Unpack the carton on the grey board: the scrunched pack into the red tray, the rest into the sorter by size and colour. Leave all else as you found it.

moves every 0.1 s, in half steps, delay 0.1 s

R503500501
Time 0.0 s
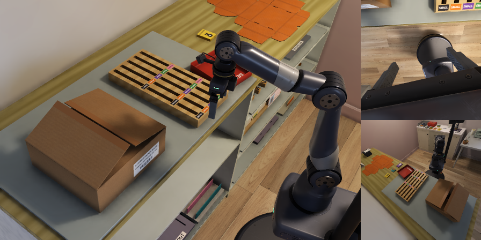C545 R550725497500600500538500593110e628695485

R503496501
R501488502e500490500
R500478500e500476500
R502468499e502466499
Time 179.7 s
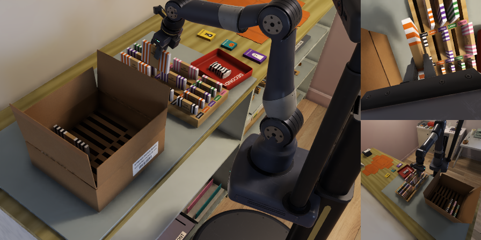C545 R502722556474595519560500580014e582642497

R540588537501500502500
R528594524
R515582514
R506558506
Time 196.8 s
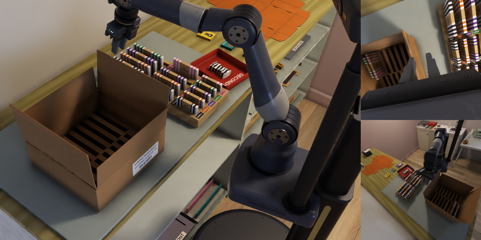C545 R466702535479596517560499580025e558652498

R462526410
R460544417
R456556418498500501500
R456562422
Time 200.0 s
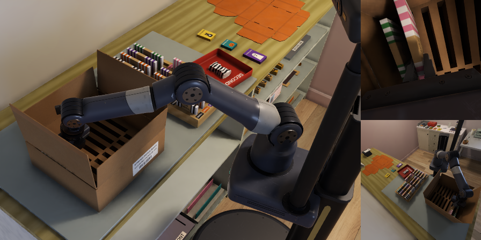C545 R430762472480597516560500580014e524684473

hold
R503474501500500500500
R505446502
R513420512
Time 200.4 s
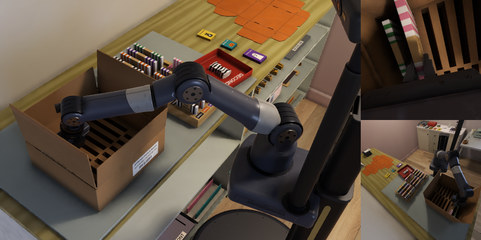C545 R430759472480597516560500580014e524683473

R522406526
R534406543
R542414553
R547418555
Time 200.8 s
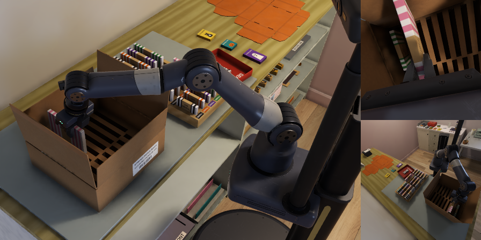C545 R436740479479597515560500580014e530674476

R548418557
R548418557
R546416558
R545420556
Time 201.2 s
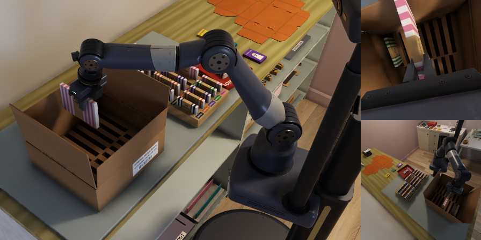C545 R445722491479597515560500580014e541662482

R545420556
R548418557
R548420557
R547420560
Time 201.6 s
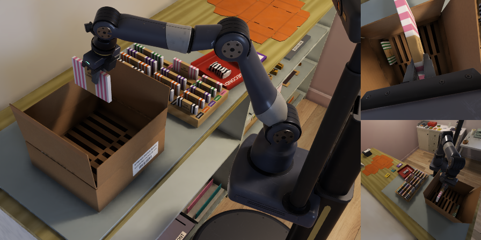C545 R455705503479597515560500580014e550655487

R543426563
R542436572
R541446581
R537468593
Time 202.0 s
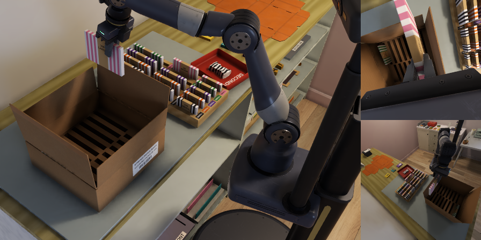C545 R464690518479597515560500580014e557651492

R530492598
R532512601503500501500
R533524601
R538534595
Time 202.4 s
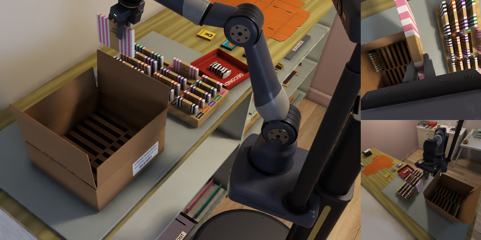C545 R471689540479597516560500580014e559651499

R538542590503500501500
R537544587503500503500
R539544586
R539546586501502502500
